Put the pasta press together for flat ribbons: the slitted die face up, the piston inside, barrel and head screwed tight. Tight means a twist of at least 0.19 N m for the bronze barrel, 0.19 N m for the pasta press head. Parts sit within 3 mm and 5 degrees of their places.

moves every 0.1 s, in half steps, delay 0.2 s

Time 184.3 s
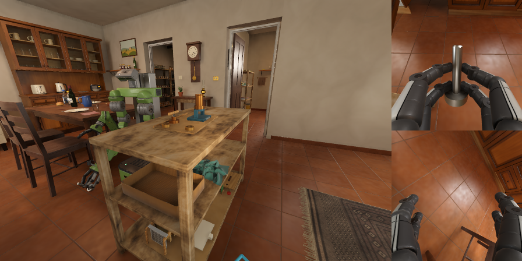C518 R279611542466571438423442475126t518426647i518574647m482574647r482426647e303625630 L331648446463564433413500549009t519513646i518487646m482487646r482512646e381611561

R500460503e500460500 L501458502e500460500
R500460503e500462500 L501458502e500460500
R501460502e500460500 L500458500e500460500
R501456502e499458498 L500454500e500460500
R500458503e499460498 L501456502e500460500
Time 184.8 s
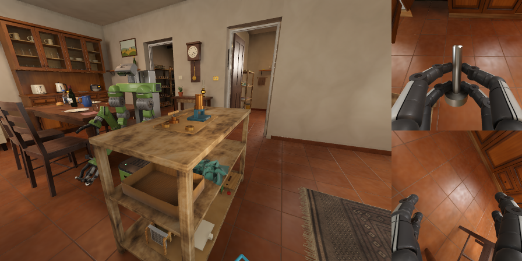C518 R279600542466571438423442475126t518426647i518574647m482574647r482426647e303614631 L331637446463564433413500549009t519513646i518487646m482487646r482512646e381600561

R498460501e500460500 L500458503e500460500
R500460500e500460500 L500460503e500460500
R501458502e500460500 L500456500e500460500
R501460502e500462500 L501458502e500460500
R501462502e500462500 L501458502e500460500
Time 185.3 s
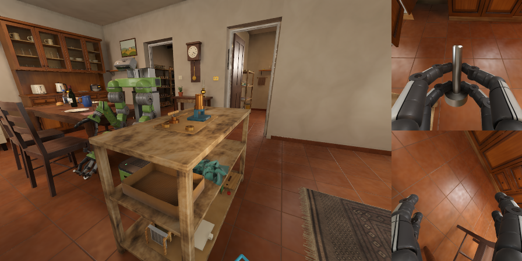C518 R279589542466571438423442475126t518426647i518574647m482574647r482426647e303603630 L331626446463564433413500549009t519513646i518487646m482487646r482512646e381589561

R500460503e500462500 L500458503e500462500
R500460503e500462500 L500460500e500462500
R501460502e500462500 L500460500e500462500
R501460502e500462500 L501460502e500462500
R500462503e500462500 L500458503e500462500
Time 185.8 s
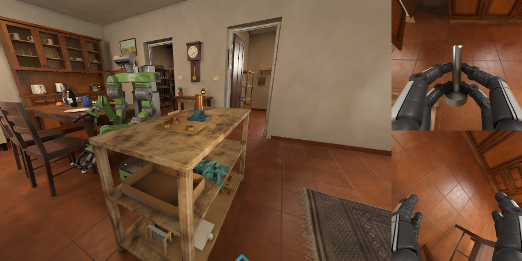C518 R279578542466571438423442475126t518426647i518574647m482574647r482426647e303592631 L331615446463564433413500549009t519513646i518487646m482487646r482512646e381578561

R500464503e500464500 L500460503e500462500
R501462502e500464497 L501460502e500462500
R501460502e500462497 L501460502e500462500
R500462500e500462500 L501460502e500462500
R498462501e500462500 L500460503e500462500
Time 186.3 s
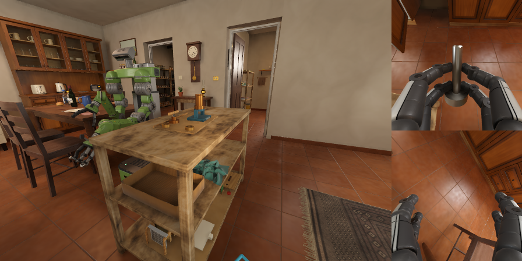C518 R279568542466571438423442475126t518426647i518574647m482574647r482426647e303582631 L331605446463564433413500549009t519513646i518487646m482487646r482512646e381567561

R500462503e500462500 L500460503e500462500
R501462502e500462500 L500460500e500462500
R501466502e500466503 L500466500e500464500
R500472503e500470507 L501472502e500468500
R500480503e499476506 L500478503e501476502
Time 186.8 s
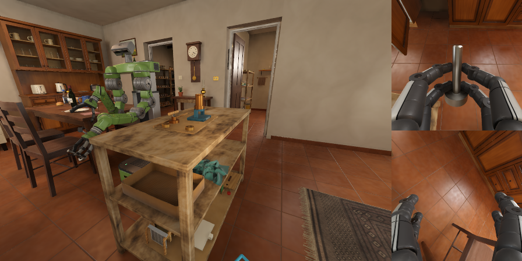C518 R279558542466571438423442475126t518426647i518574647m482574647r482426647e303572631 L331595446463564433413500549009t519513646i518487646m482487646r482512646e381557561

R501486502e501486502 L500484503e500484500
hold
L501496502
hold
hold
